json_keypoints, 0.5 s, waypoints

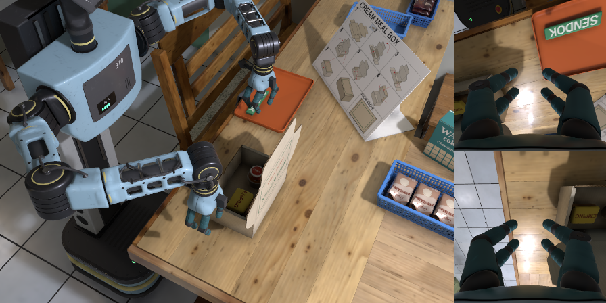R 522 -182 173, 0 0 -100, 0 100 0, 38, tips 19 -27 131, 19 27 131, -19 27 131, -19 -27 131. L 440 292 137, 0 0 -100, 26 96 0, 37, tips 19 26 131, 19 -27 131, -19 -27 131, -19 27 131. Base. Camera 850 -695 1139, -31 57 -76, 88 48 1
{"right": {"points": [522.0, -182.2, 293.4, 522.3, -211.3, 173.5, 522.3, -153.6, 173.4], "thumb": [18.7, -26.8, 130.9], "index": [18.6, 27.1, 131.3], "middle": [-18.6, 26.9, 131.2], "ring": [-18.6, -26.9, 131.1]}, "left": {"points": [440.3, 292.0, 256.5, 447.8, 319.4, 136.5, 432.8, 264.6, 136.6], "thumb": [18.7, 26.4, 130.6], "index": [18.6, -26.6, 130.6], "middle": [-18.6, -27.2, 130.7], "ring": [-18.6, 26.6, 131.0]}, "base": [0.0, 0.0, 0.000]}

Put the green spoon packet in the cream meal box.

{"right": {"points": [522.7, -183.0, 293.4, 522.1, -211.6, 173.3, 522.9, -153.9, 173.4], "thumb": [18.7, -26.6, 131.0], "index": [18.6, 27.2, 131.7], "middle": [-18.6, 27.0, 131.9], "ring": [-18.6, -27.0, 131.1]}, "left": {"points": [406.9, 375.8, 256.5, 432.0, 387.4, 136.4, 380.3, 364.2, 136.7], "thumb": [18.6, 26.3, 130.6], "index": [18.6, -27.4, 130.5], "middle": [-18.6, -27.0, 130.7], "ring": [-18.6, 27.3, 131.0]}, "base": [-0.1, 0.8, 0.001]}
